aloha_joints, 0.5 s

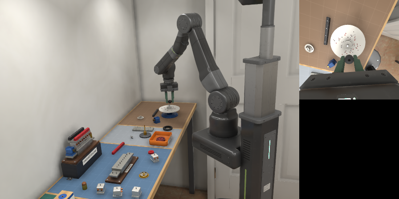R joints -9 36 94 0 50 -143, 522 9 114, -1 1 -100, -48 -88 0, 27. Torso joints 429. Camera -888 990 688, 82 -48 -31, -53 -85 -7
[-0.159, 0.629, 1.635, 0.008, 0.881, -2.492, 0.24, 0.429]

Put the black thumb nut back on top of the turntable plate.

[-0.121, 0.708, 1.552, 0.004, 0.880, -2.708, 0.01, 0.429]
